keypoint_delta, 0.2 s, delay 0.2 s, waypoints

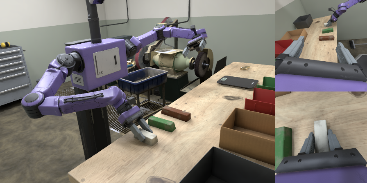R -1 479 720, 58 64 -50, -65 0 -76, 39. L 292 243 1167, -42 29 -86, -74 43 51, 94. Camera 503, -3 37 93, 100 7 0

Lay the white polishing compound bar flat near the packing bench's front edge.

R500500500526499530473499470 L500500499
